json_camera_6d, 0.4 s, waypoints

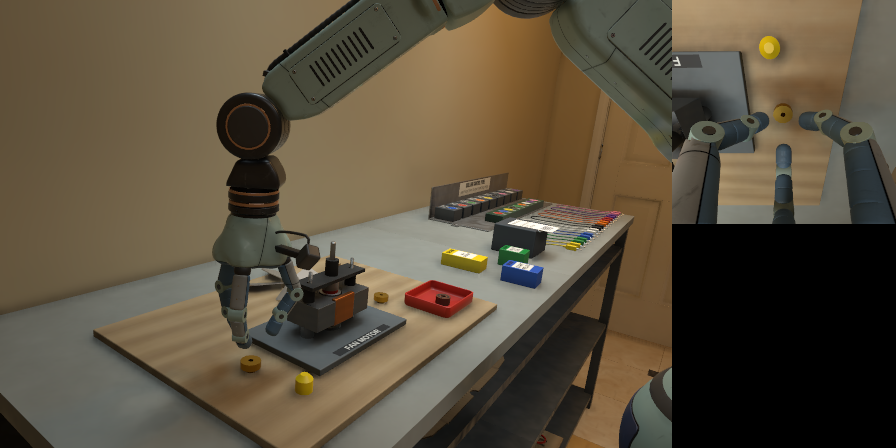R -107 131 622, -6 97 24, -93 4 -37, 36, tips 0 -26 146, 23 13 146, -23 13 146. Base. Camera 353, 7 -97 -24
{"arm": {"position": [-0.107, 0.131, 0.622], "rotation": [0.369, 0.241, -0.898, -0.928, 0.035, -0.372], "gripper": 0.036, "thumb": [0.000, -0.026, 0.146], "index": [0.023, 0.013, 0.146], "middle": [-0.023, 0.013, 0.146]}, "base": [0.000, 0.000, 0.000]}

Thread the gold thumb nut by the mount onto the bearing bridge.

{"arm": {"position": [-0.110, 0.174, 0.635], "rotation": [0.377, 0.241, -0.894, -0.924, 0.037, -0.379], "gripper": 0.036, "thumb": [0.000, -0.026, 0.146], "index": [0.022, 0.013, 0.146], "middle": [-0.023, 0.013, 0.146]}, "base": [0.000, 0.000, 0.000]}
